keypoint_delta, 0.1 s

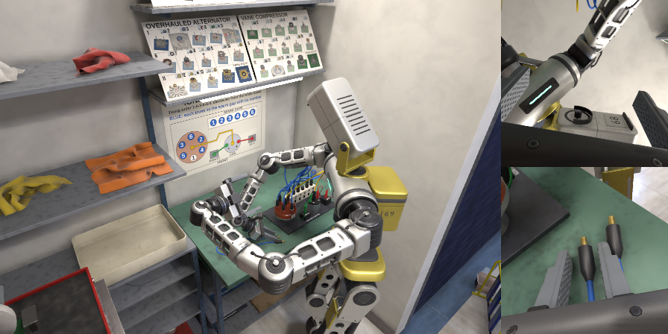R 100 1027 1080, 83 56 8, 9 0 -100, 28. L -5 631 875, 72 13 68, -39 -74 55, 110. Base. Camera 1043, 0 52 86, 100 1 0

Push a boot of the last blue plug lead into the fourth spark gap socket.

R500501500500499504501499495 L500500500 B500500500
